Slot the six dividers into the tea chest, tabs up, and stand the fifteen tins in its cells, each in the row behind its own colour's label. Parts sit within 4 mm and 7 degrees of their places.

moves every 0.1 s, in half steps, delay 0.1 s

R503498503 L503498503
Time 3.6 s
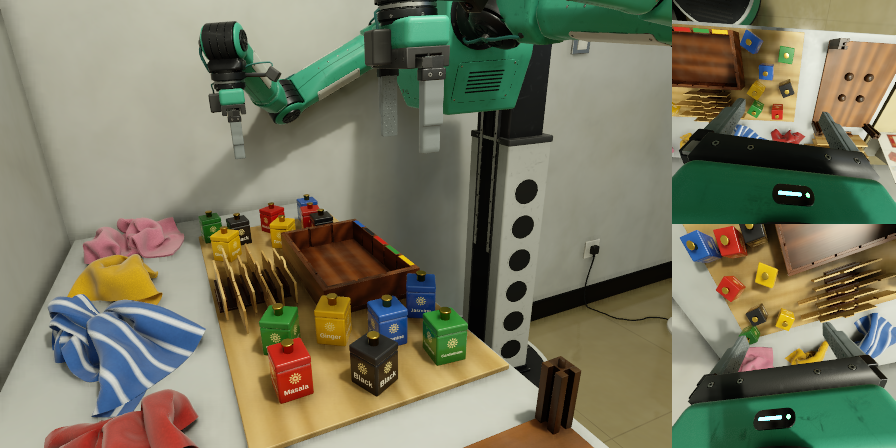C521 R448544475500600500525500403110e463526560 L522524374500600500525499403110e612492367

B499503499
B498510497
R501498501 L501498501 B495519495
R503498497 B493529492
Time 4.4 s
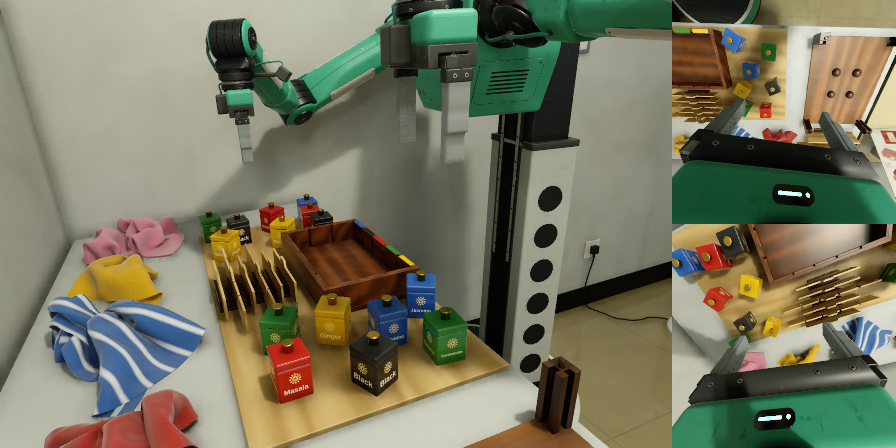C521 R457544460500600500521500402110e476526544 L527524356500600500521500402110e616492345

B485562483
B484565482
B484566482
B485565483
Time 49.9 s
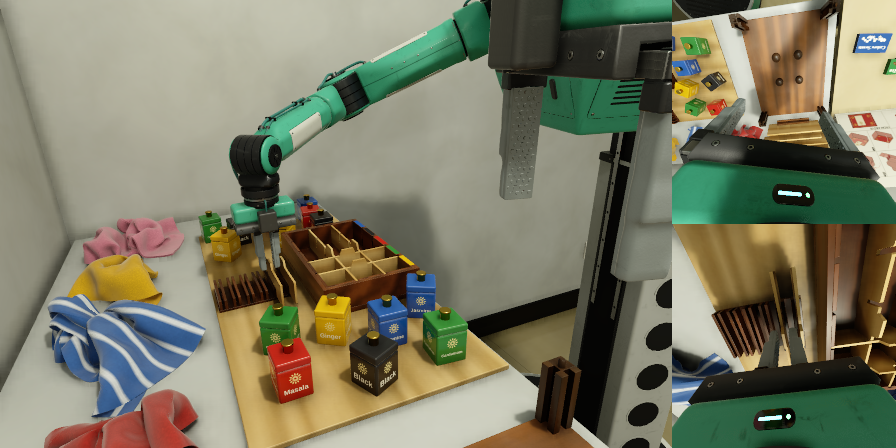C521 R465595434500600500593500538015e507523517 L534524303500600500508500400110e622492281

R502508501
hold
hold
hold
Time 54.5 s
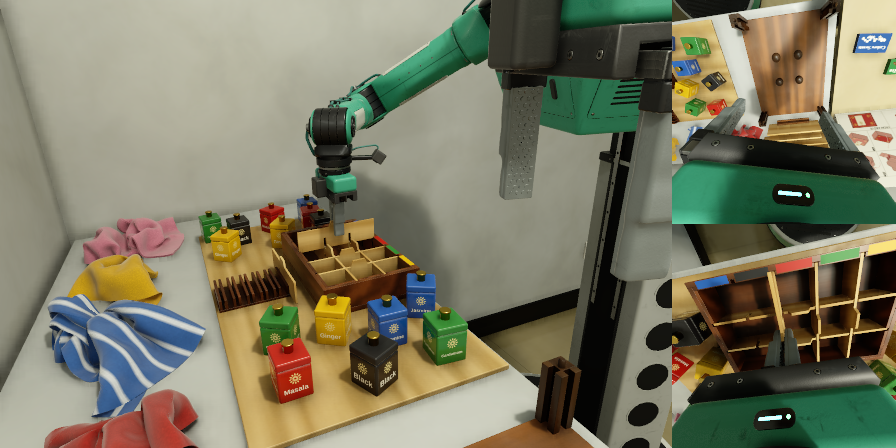C521 R498585454499600500538501407003e520531545 L534524303500600500508500400110e622492281

hold
R502508501
R502518501
R503528502
R503532502
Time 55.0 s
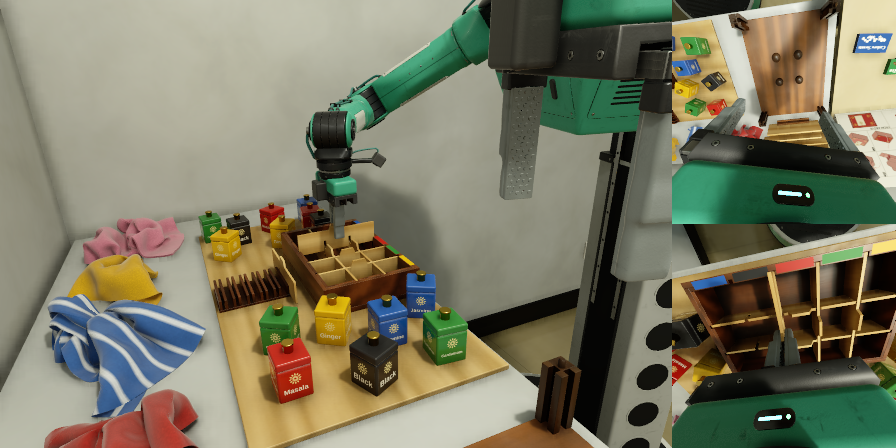C521 R498588454499600500538500407003e521533545 L534524303500600500508500400110e622492281

R502530501
R502526501
R502518501
R502510501500500500512
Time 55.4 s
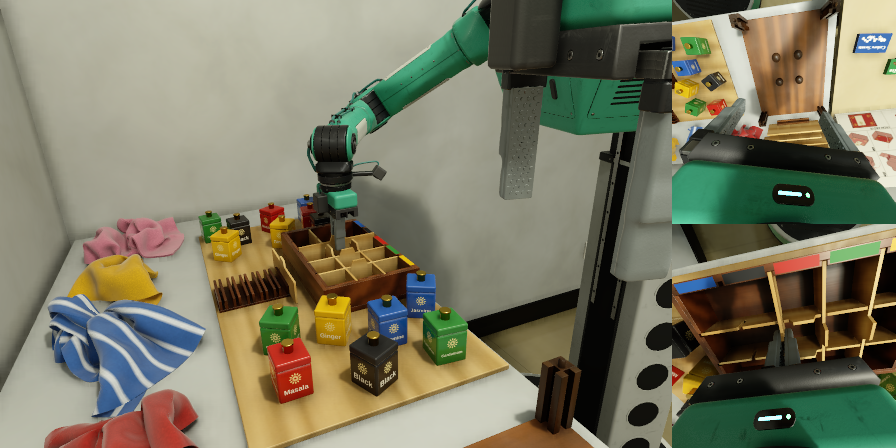C521 R499594454499600500538500407003e523535545 L534524303500600500508500400110e622492281

R502504501
hold
hold
hold
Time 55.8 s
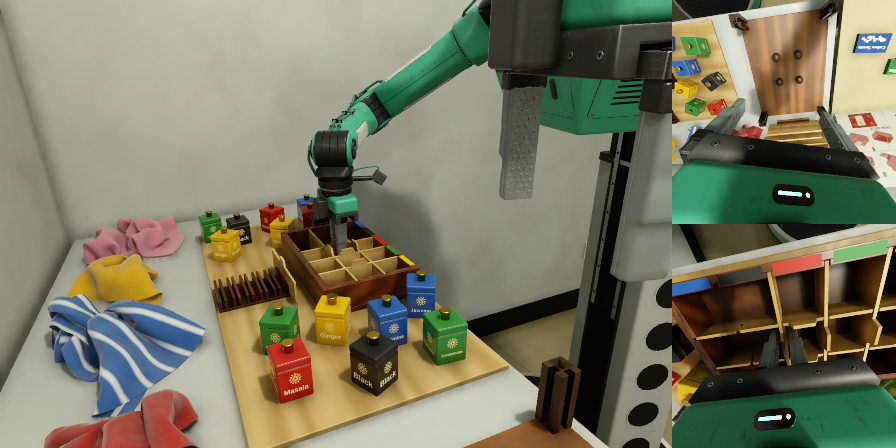C521 R499595454499600500538500407015e523535545 L534524303500600500508500400110e622492281

hold
R502492501
R502470501
R501446503
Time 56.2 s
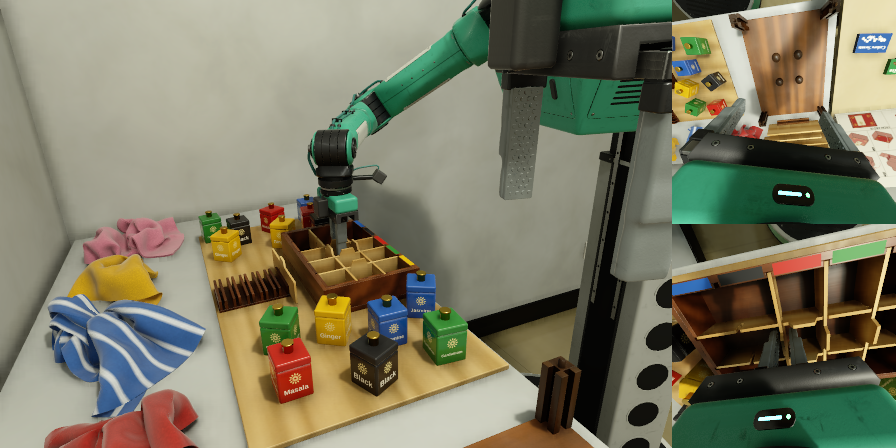C521 R499593454499600500538500407015e522535545 L534524303500600500508500400110e622492281

R497438501498496499500
R493446496498488499500e481472497
R483464489500470500500e475470487
R473484483500452500500
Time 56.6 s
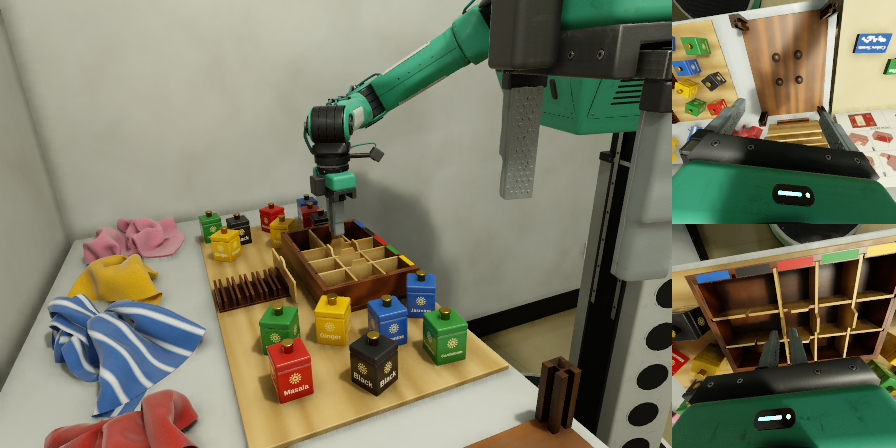C521 R497582453499600500547500412015e518529544 L534524303500600500508499400110e622492281

R466496478500440500500
R460498477500436500500
R460498477500432500500
R460498477500432500500
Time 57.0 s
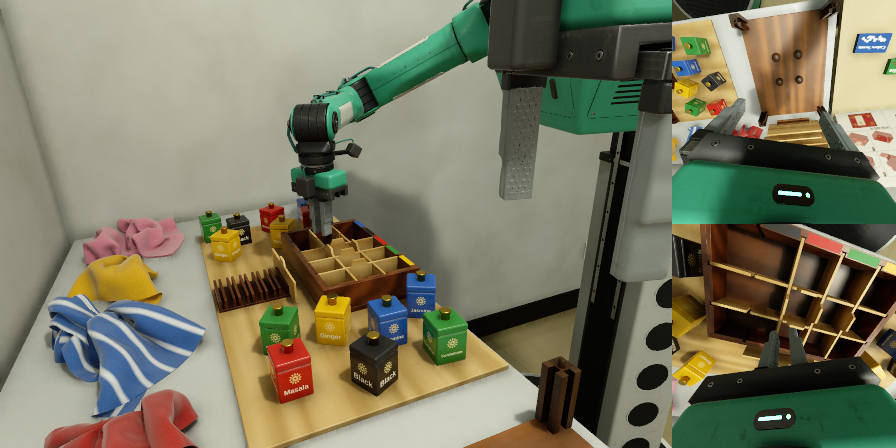C521 R489582448500600500578500437015e515526540 L534524303500600500508500400110e622492281

R460498477500432500500
R458498476499432502500
R460498474497432501500
R460498477500432500500e478474464
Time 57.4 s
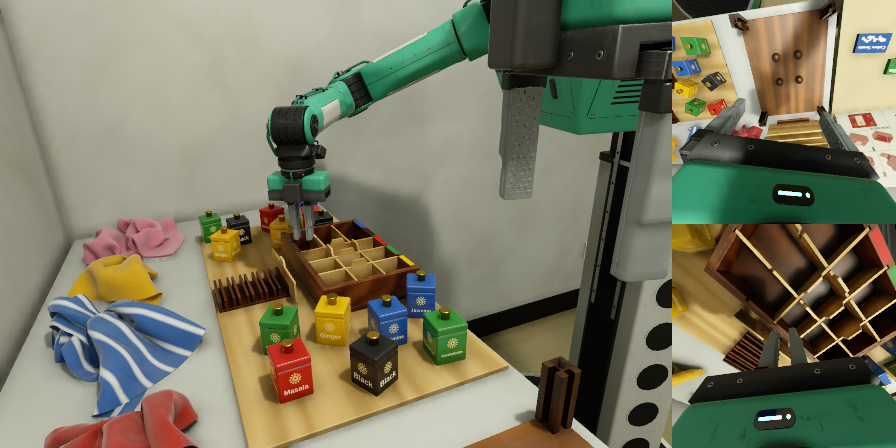C521 R481582443500600500598500483015e510521533 L534524303500600500508500400110e622492281

R464498479500436500500
R467500481499444502500
R475506487499456502500
R482512491500468500500
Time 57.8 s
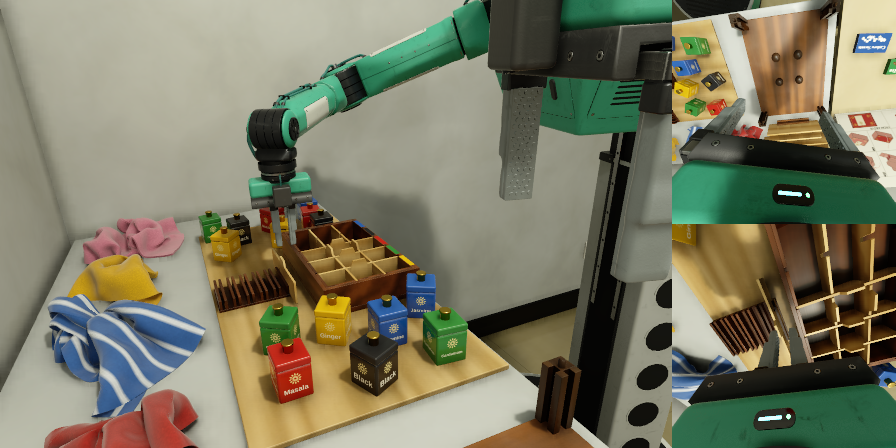C521 R472583438500600500596500529015e506517525 L534524303500600500508500400110e622492281

R492514495500482500500
R497514498499492502500
R500512500
R502508501
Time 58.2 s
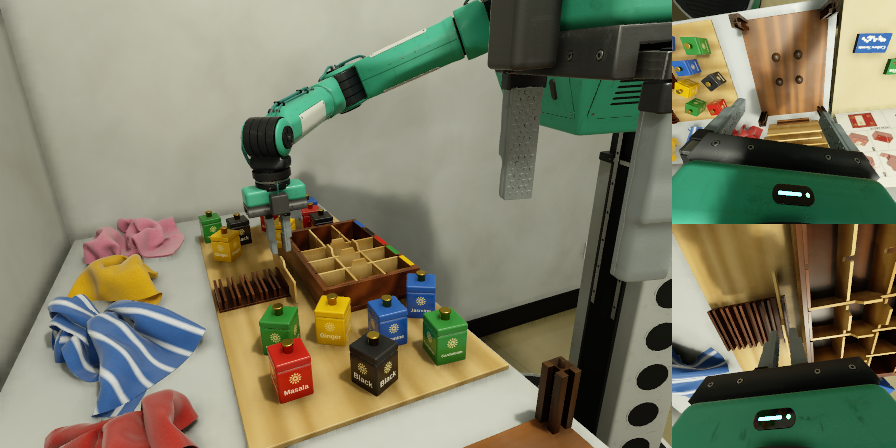C521 R471586437500600500593500538015e506518523 L534524303500600500508500400110e622492281

hold
hold
hold
R501510503
R502522504
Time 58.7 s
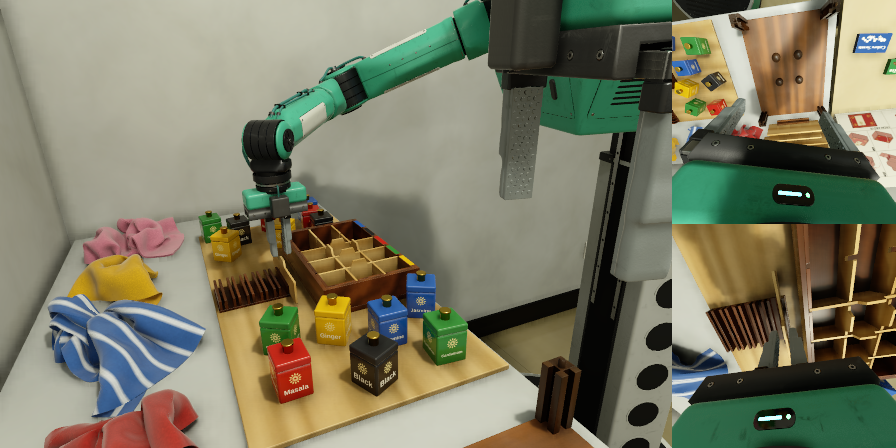C521 R471587437500600500593500538015e506519523 L534524303500600500508500400110e622492281

R503536502
R502542501
R501538503
R502524504500500500485
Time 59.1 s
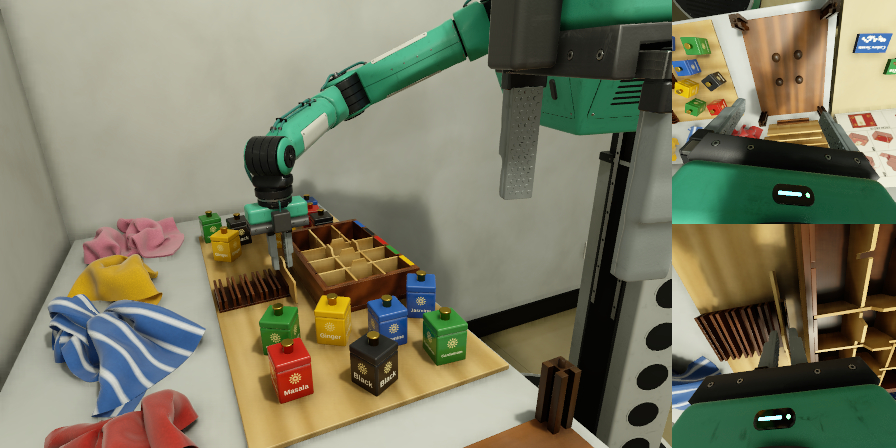C521 R471596437500600500593500538015e507523521 L534524303500600500508500400110e622492281

hold
R502502501
hold
hold
hold
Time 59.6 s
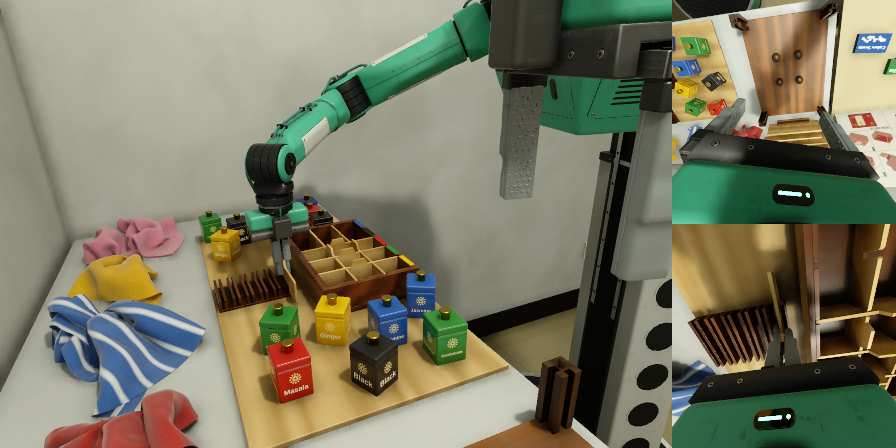C521 R471597437500600500593500538003e508523521 L534524303500600500508500400110e622492281

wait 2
R502496501
R502484501
R502464501
R501432503e487466509
R501410503e485454512 L504498505500500500460
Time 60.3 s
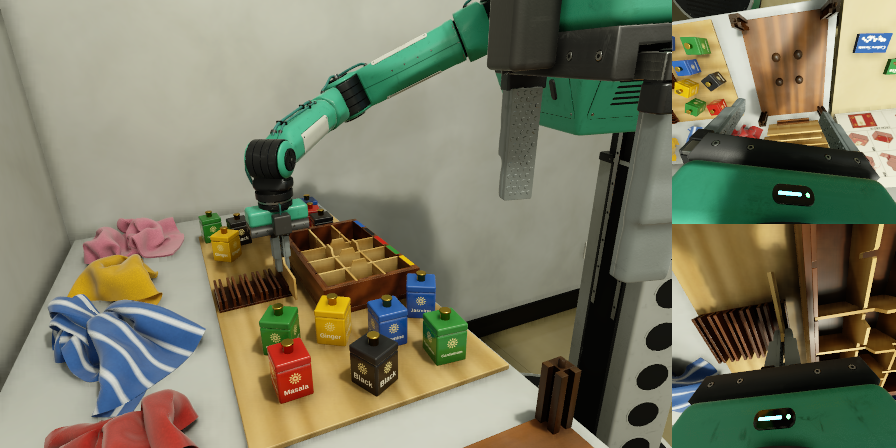C521 R471592437500600500593500538003e506520523 L534524303501600500508500400110e622492281

R502412504500502500500e486458510 L502506515500500500460
R506430506500508500500 L502518530500498500460
R513456518500522500500 L505534555500496500460
R522480528500538500500 L505548577500494500468
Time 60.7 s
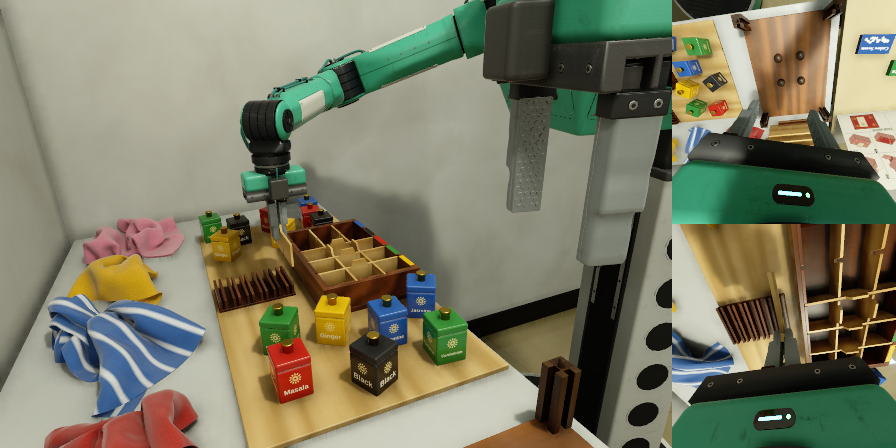C521 R471575437499600500594501534003e505513526 L534527307501600500509500400054e621492281

R530496538500554500500 L507558590500494500500
R533498545498564499500 L506562594502494501500
R536500547498566499500 L508564595502492501500
R536498547500568500500 L508564595502492501500
